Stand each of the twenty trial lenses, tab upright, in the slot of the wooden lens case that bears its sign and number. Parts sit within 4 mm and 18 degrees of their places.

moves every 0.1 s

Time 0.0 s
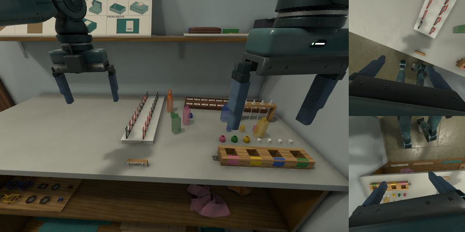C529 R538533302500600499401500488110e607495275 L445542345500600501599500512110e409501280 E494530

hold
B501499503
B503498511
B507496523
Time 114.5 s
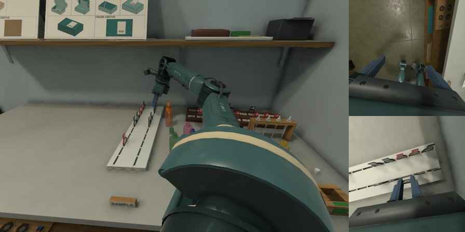C529 R474583426465594505513500599019e531544360 L372543236499600500539500592110e411501173 E433529

R530499515501516499500
R535501517501518499500
R539502516501520499500
R542503513501520498500
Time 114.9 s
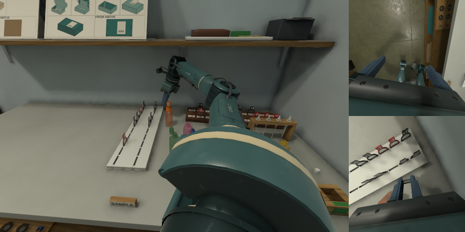C529 R488583433469594515538498592019e539544358 L372543236499600500539500592110e411501173 E433529

R544502510501519498500
R546501507501519499500
R547500504501520499500
R549500502500520499500e527503489
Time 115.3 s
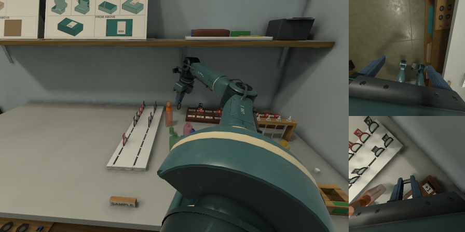C529 R508583437477594524563495578019e550544355 L372542236499600500539500592110e411501173 E433529

R550500500500519499500e526504488
R552501498501519499500e525504486 Le499501500
R552500498501520498500e525502486
R552501498500520498500e521501487
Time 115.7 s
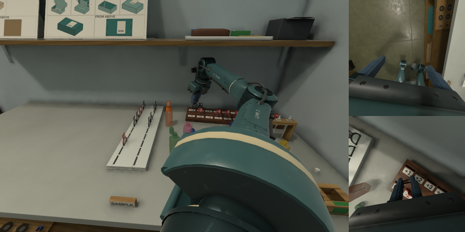C529 R527583436485594530580494560019e560545349 L372542236499600500539500592110e411501173 E433529

R552501498500519498500e516500488
R553501499501519498500e515501489
R551500500501520499500e512501491
R549500501501520499500
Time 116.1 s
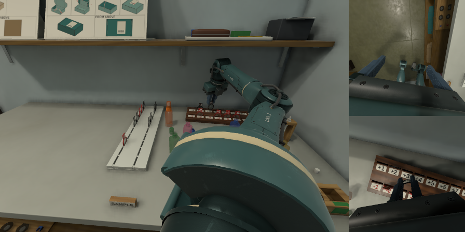C529 R551583436497594534595491531019e567545344 L372542236499600500539500592110e411501173 E433529

R547500501501519498500
R544500502501519498500
R541501502501518498500
R536500502501517499500
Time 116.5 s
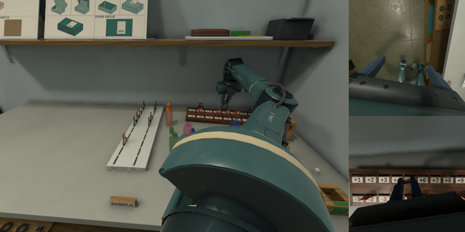C529 R570583437509593535599489504019e568544343 L372542236499600500539500592110e411501173 E433529

R532499502501515499500
R524497503500512499500
R518496502500508499500
R510499501500504499500
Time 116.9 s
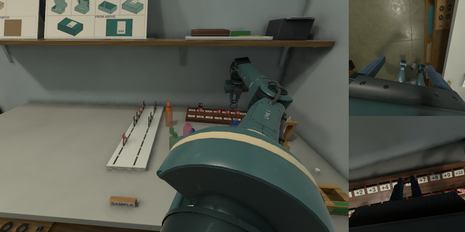C529 R580582438516593533598488487019e565542346 L372542236499600500539500592110e411501173 E433529

hold
R500502501
R500501500
hold
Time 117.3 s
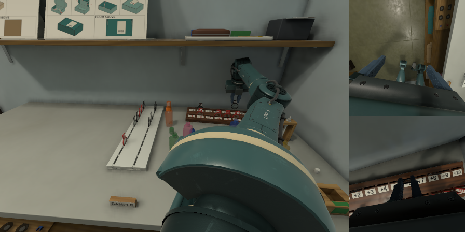C529 R582582438517593533598487485019e565542346 L372542236499600500539500592110e411501173 E433529

hold
hold
hold
R500502500
R501504500
